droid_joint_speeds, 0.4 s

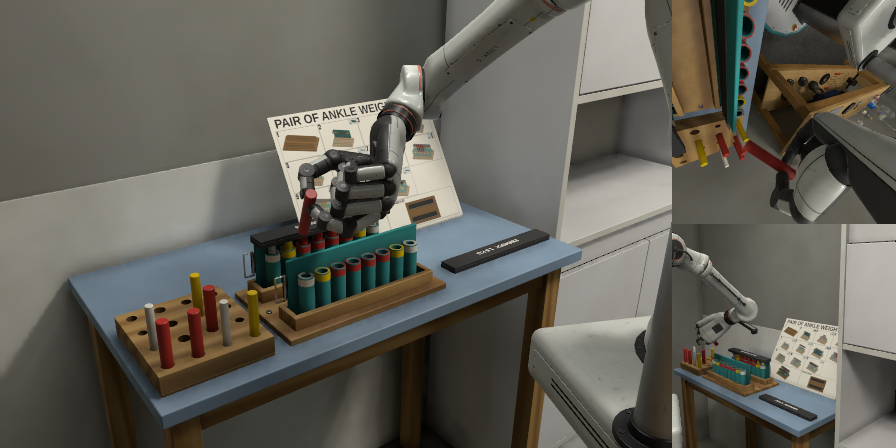R joints -33 18 110 31 100 84, 329 487 1030, -21 97 -11, -78 -24 -58, 2, tips 25 50 154, 26 82 156, 9 64 89, -15 60 80, -31 59 72. Torso joints 463. Base. Camera -548 593 1357, 91 -16 -38, -18 -98 -1

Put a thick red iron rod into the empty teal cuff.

[0.17, -0.05, 0.28, 0.41, 0.07, 0.14, 1.00, 0.000, 0.000, 0.000, 0.000, 0.000, 0.000, 0.000, 0.000, 0.000, 0.000, 0.000, 0.000, 0.000, 0.000, 0.000, 0.000, 0.000, 0.000, 0.000]
